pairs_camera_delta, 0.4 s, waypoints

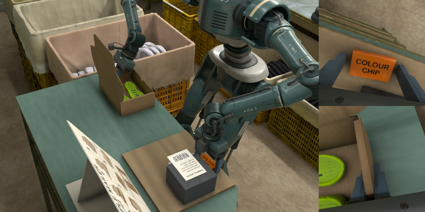R -202 -118 1654, -51 80 32, -48 -57 67, 9. L 164 189 1278, -2 78 63, 60 51 -62, 87. Base. Camera 966, 2 -78 -62

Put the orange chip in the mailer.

R: position x=-2 y=+3 z=+5 rotation rx=+1.2 ry=-1.3 rz=+1.8 grip=-8 | L: grip=-6 | base forward=+0 left=+0 turn_left=+0.0
